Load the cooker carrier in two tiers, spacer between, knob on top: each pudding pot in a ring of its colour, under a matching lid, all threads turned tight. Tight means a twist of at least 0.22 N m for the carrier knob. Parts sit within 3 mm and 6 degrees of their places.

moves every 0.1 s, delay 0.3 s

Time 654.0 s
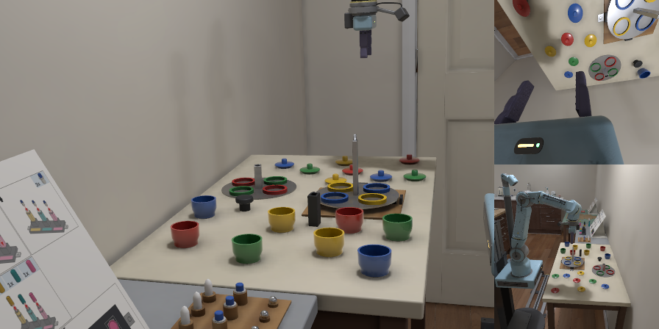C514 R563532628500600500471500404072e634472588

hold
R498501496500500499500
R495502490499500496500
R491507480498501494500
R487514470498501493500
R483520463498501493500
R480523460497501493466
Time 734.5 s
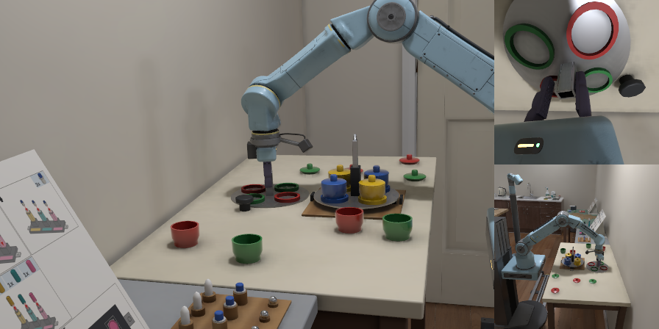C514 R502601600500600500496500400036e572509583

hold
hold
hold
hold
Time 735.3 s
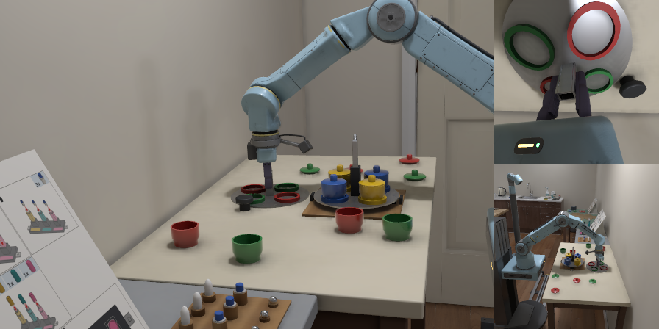C514 R502601600500600500496500400023e572509583

R504484503500502500500
R512475513501503501500
R521471523501503500500
R528473533500503500500
R532477535500503500500
R536476531500504500500
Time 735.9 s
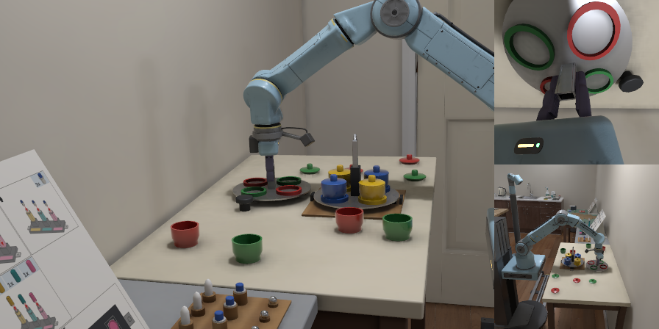C514 R506594603500600500493500400023e577503584

R537471522500504500500
R535465506500503500500
R532461490501503500500
R528460476501503500500
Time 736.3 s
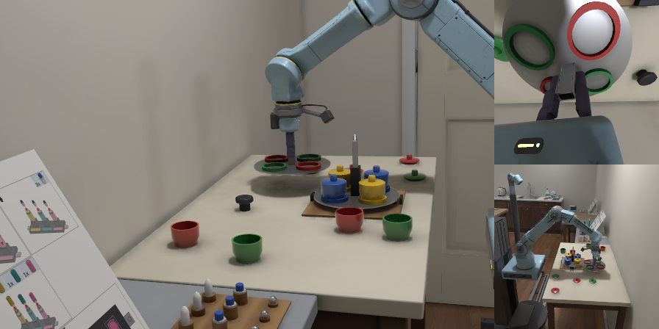C514 R520584617500600500488500401023e590494588

R524460469500503500500
R519462465500503499500
R517463462500503499500
R516465459500503500500
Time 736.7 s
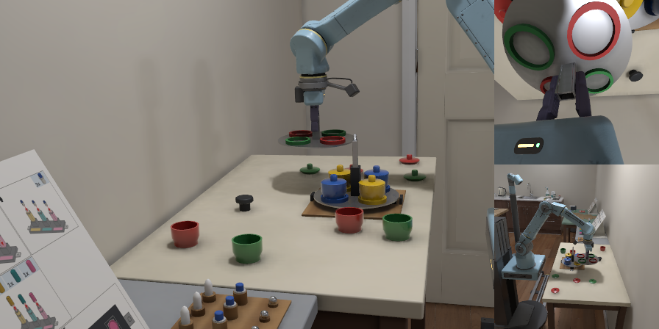C514 R534568612499600500483500401023e604482578

R516468458500503500500
R517477454500503500500
R517488454500503500500
R513507465500503500500
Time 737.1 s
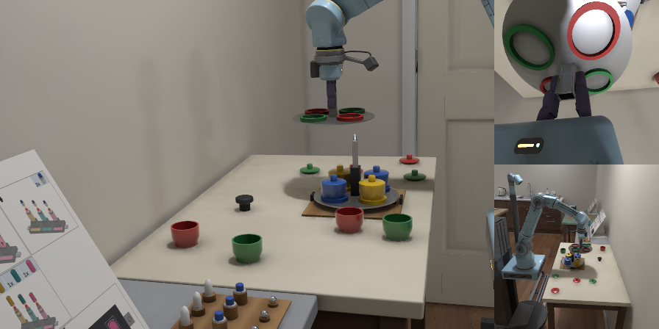C514 R540554597500600500479500402023e613476570

R508524477500503500500
R504526489500503499500
R502517495
R500507499501501500500
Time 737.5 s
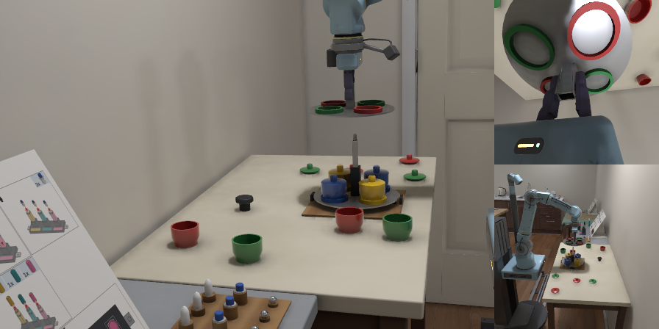C514 R547552578499600500473499404023e623472561

R500501500
hold
hold
R500505500
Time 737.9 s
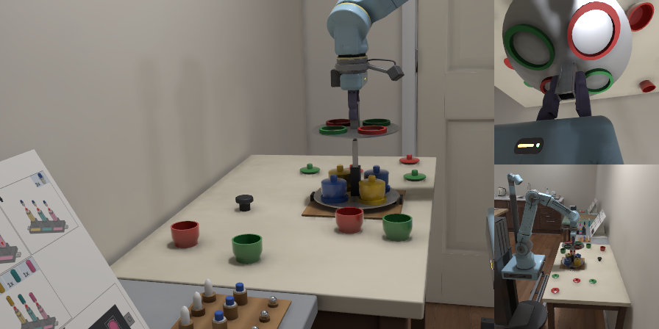C514 R548559576500600500471500404023e621473561

R500511500
R499512500
R500508500
R501506499
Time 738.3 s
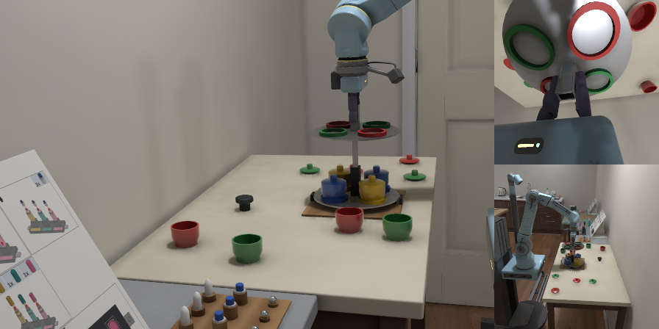C514 R548562576500600500471500404023e620473562

R500505500
R500503499
hold
hold
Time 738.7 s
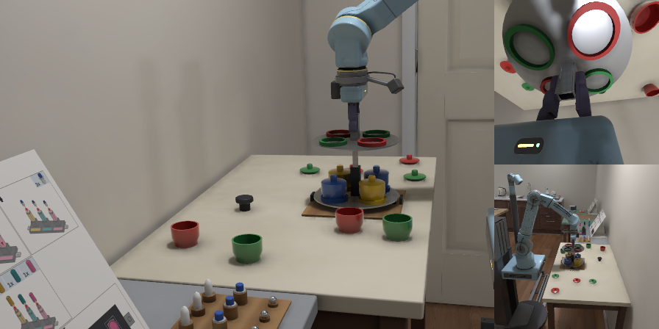C514 R548566576500600500471500404023e618474563

hold
R500506500
R500515500
R500520500
R501518499
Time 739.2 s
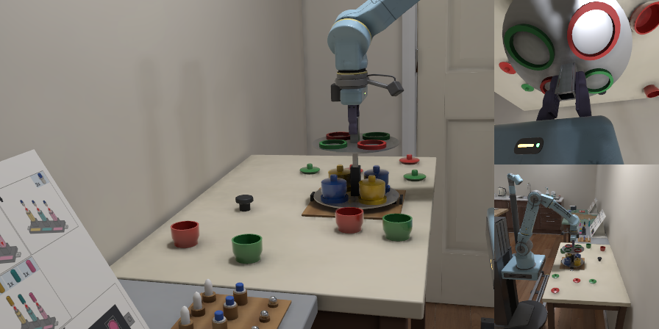C514 R548567576500600501471500404023e617474563

R501515499
R500511499
R500507499
R500504499
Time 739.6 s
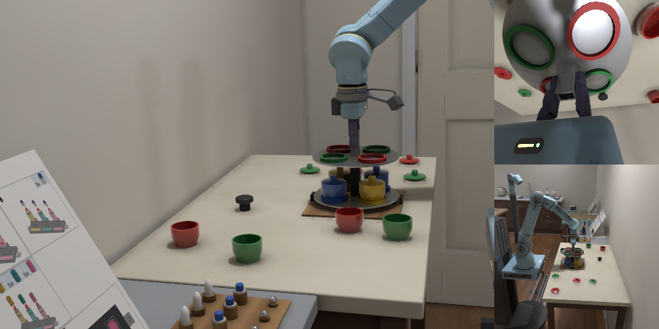C514 R548576576500600500471500404023e613476564

hold
hold
R500501499500500500510
R500501499500500500509
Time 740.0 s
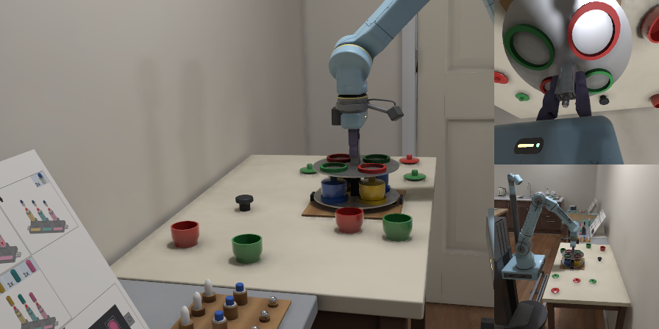C514 R548579576500600500471500404023e611476565

hold
hold
R500498500
R500488500
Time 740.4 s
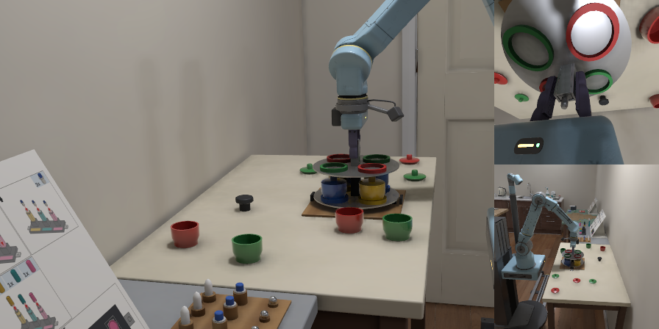C514 R548580576500600500471500404032e611476565

R500476498
R500464497
R498458495500500500532
R496461484
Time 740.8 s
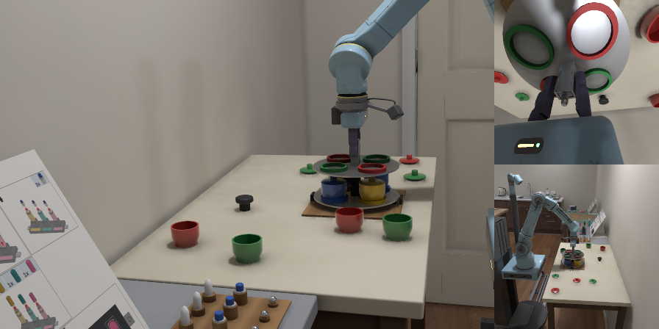C514 R548576576500600500471500404032e614475564

R493471471
R491491462
R490510458
R489522457
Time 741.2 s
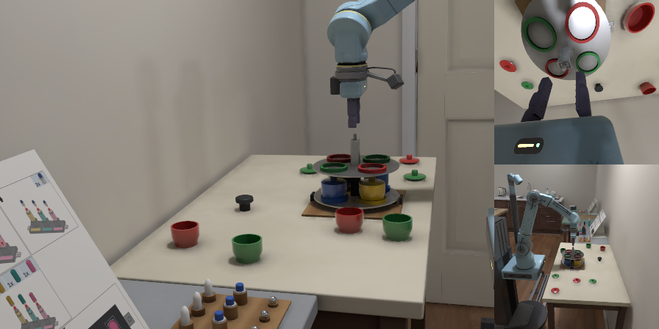C514 R547561573499600500471500404046e620473561

R490526459
R492529462e475508497
R492532464e473510496
R492535469
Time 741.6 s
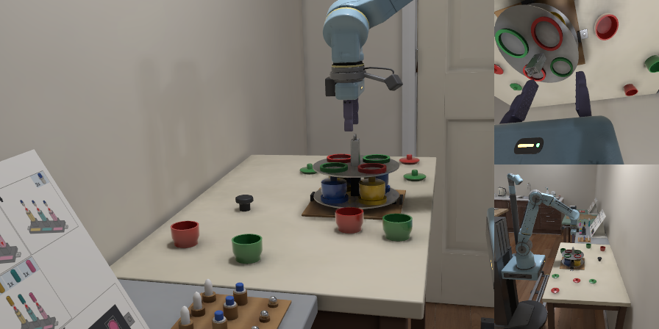C514 R542563555500600500471500404064e616474557

R493538472500499500500
R495538479
R497535486
R499527493
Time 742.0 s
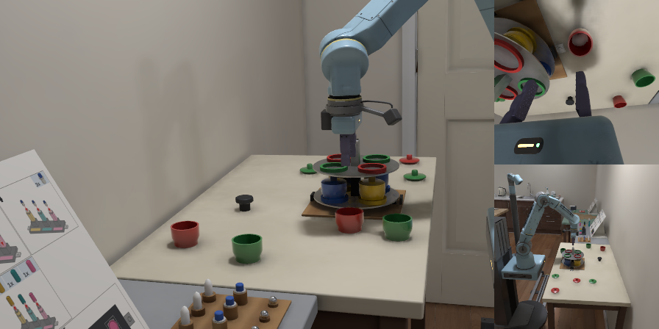C514 R538579537500600500471500404064e601480554

R499518498
R500508500
R500502500
hold
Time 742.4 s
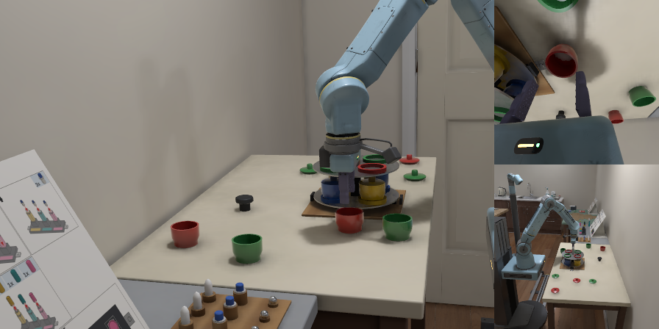C514 R537592532500600500471500404064e593484552

hold
R501503499
R503507497
R503513498
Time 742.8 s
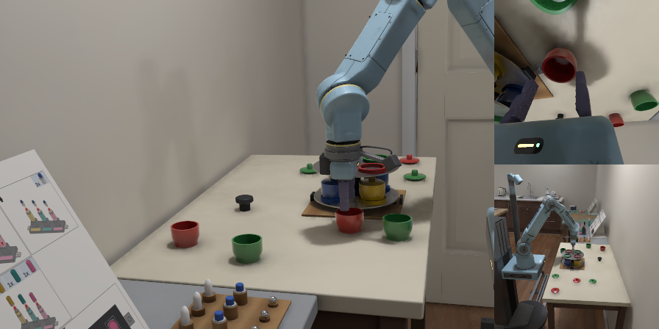C514 R537594532500600500471500404064e592485552

R501516499
R500514500
R500508500
R500503500
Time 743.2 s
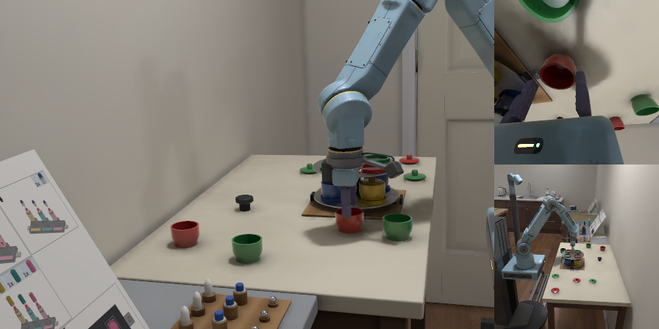C514 R538599531500600500471500404064e589487551

hold
hold
R500500500500500500460
R500500500500500500460
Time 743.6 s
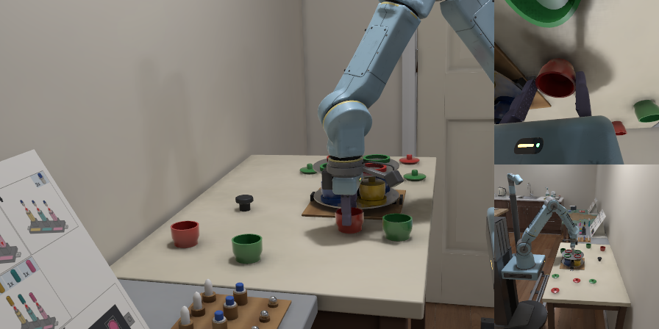C514 R538601531500600500471500404064e588488551

R500500500500500500460
R500500500500500500460
R500500500500500500490
R500500500500500500490
R500500500500500500490
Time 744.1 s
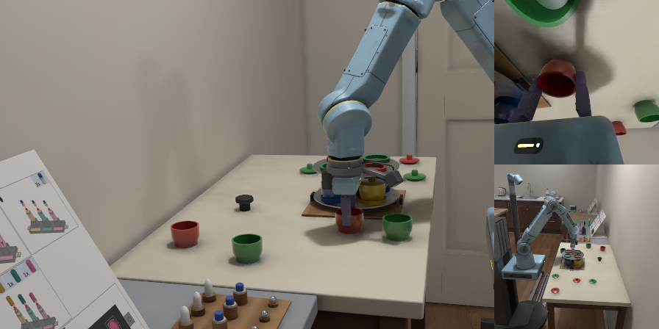C514 R538601531500600500471500404053e588488551

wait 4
R500493500
R500484500
R500472502
R499462505
R498456512
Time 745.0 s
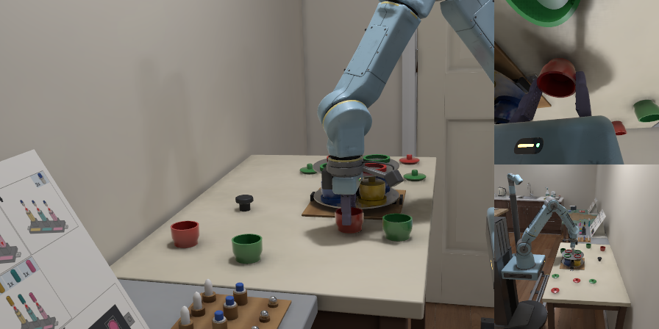C514 R538599531500600500471500404053e590486551

R496456519
R493462528
R491470537
R490481544
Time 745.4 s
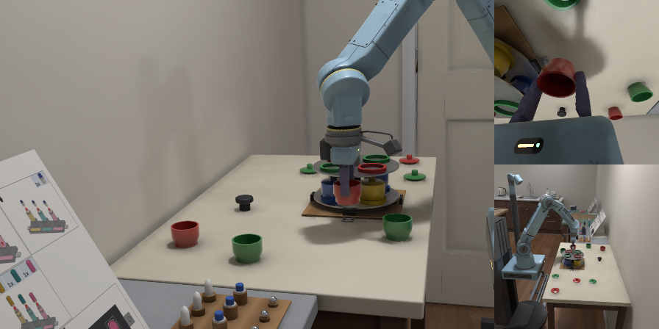C514 R537585534500600500471500404053e598481553

R490490547
R491496549
R494497551
R500497550
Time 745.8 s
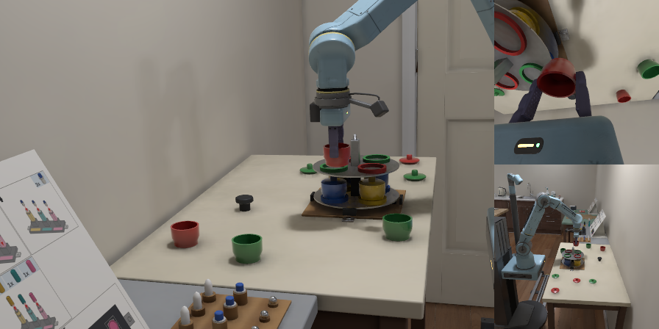C514 R534571549500600500471500404053e604478558

R507499547
R517502539
R523506529
R518509517
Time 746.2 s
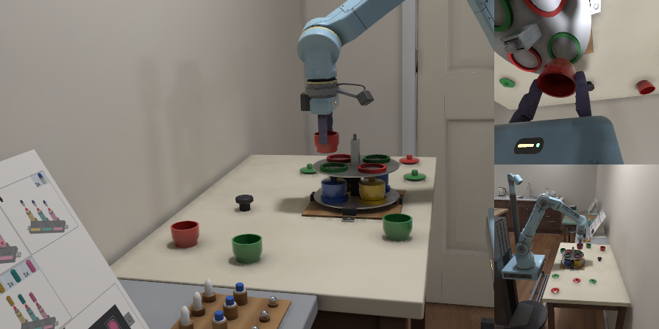C514 R532570574500600500471500404053e605479567

R508512508
R502508502
R501503500
hold
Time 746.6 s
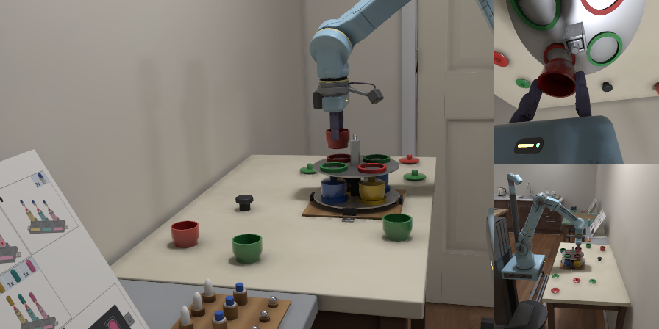C514 R540573585500600500471500404053e608478570

hold
R500503499
R501507499
R500509500
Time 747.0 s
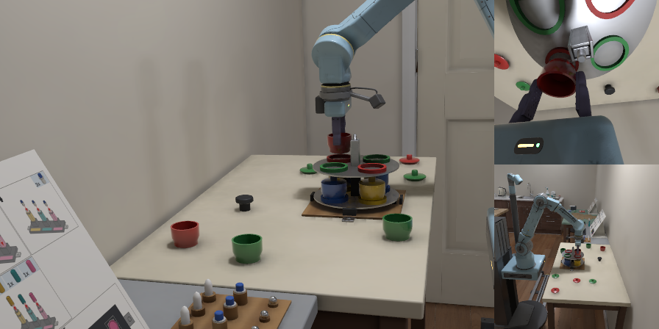C514 R540574585500600500471500404053e608478570

R500509500
R500508500
R500505500
R500502500
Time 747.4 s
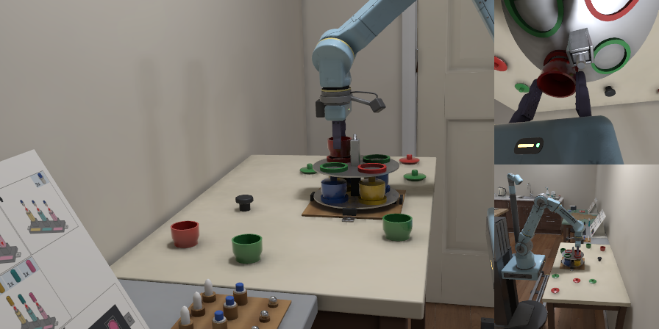C514 R540577585500600500471500404053e606479570

hold
hold
R500500500500500500510
R500500500500500500509
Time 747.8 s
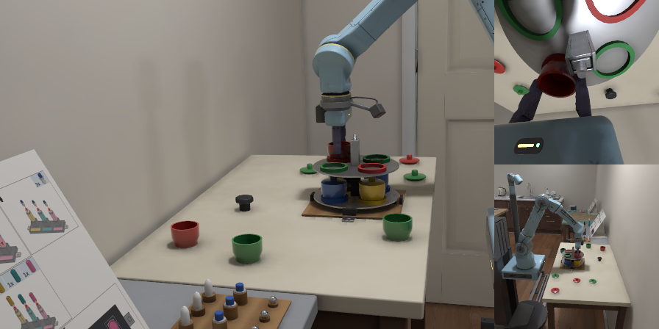C514 R540579585500600500471500404053e606479571

hold
hold
R500494499
R500483498
R501470493
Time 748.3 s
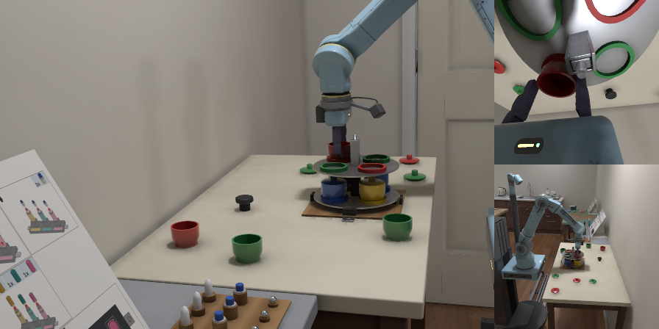C514 R540579585500600500471500404062e606479571

R503460486
R507465474
R512481460
R514498450
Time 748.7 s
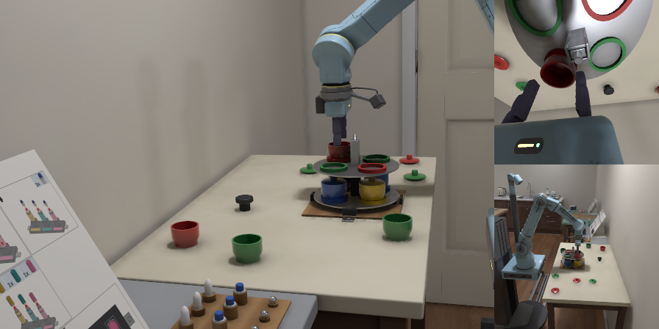C514 R541570583500600500471500404062e612476567

R514510449
R513517450
R513521451
R513523452
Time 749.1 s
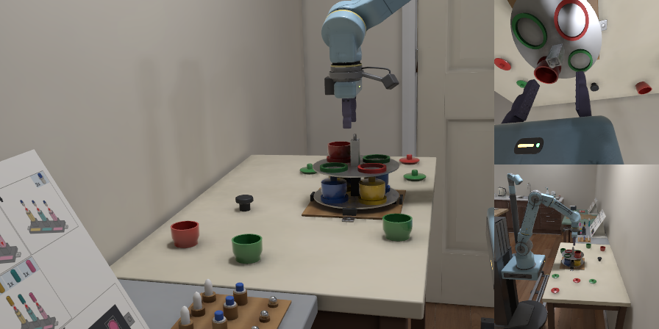C514 R546563565500600500471500404062e619473559

R512525454
R512527455
R512529455
R511530460
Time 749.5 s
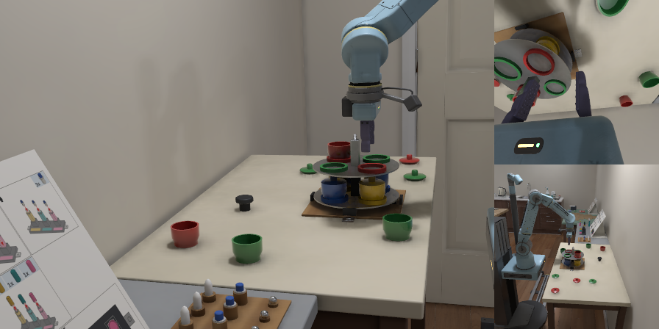C514 R550571545500600500471500404062e617473556

R509531467
R506528476
R503521487e483508495
R501513496
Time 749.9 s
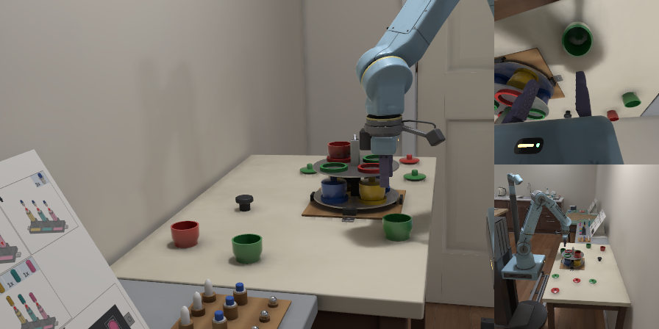C514 R556586524500600500471500404062e607477548

hold
hold
hold
R500500500
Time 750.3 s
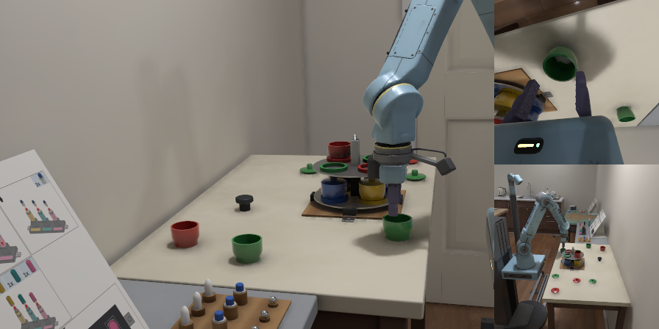C514 R557594519500600500471500404062e602480547

R501502498
R502505497
R503510497
R502514498
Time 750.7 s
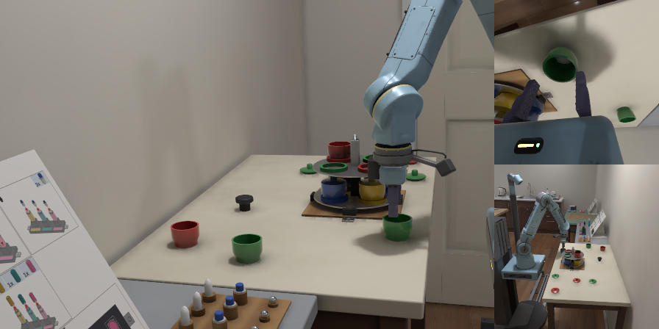C514 R557594519500600500471500404062e602480547

R500514499
R499511500
R500506501
hold
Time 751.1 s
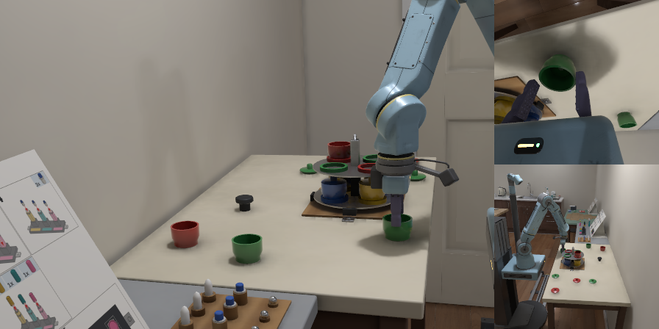C514 R558600518500600500471500404062e598482545

hold
R500500500500500500460
R500500500500500500460
R500500500500500500460
